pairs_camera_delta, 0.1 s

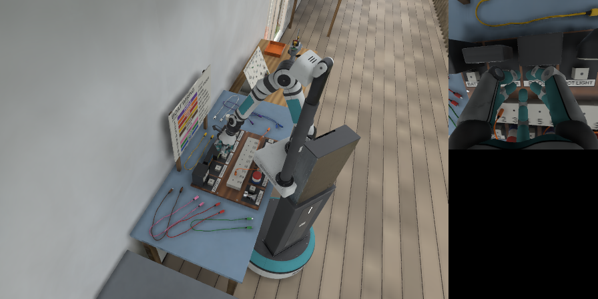R -13 -1 1691, -32 63 70, 94 8 34, 27, tips 0 -21 147, 21 -7 146, 13 17 147, -13 18 146, -20 -7 147. Base. Camera 2196, 4 -65 -76

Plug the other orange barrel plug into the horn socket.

position x=+31 y=-36 z=+39 rotation rx=+4.0 ry=+6.0 rz=+9.5 grip=+1 index index_x=+0 index_y=+0 index_z=+0 middle middle_x=+0 middle_y=+0 middle_z=+0 ring ring_x=+0 ring_y=+0 ring_z=+0 little little_x=+0 little_y=+0 little_z=-1 | base forward=+0 left=+0 turn_left=+0.0
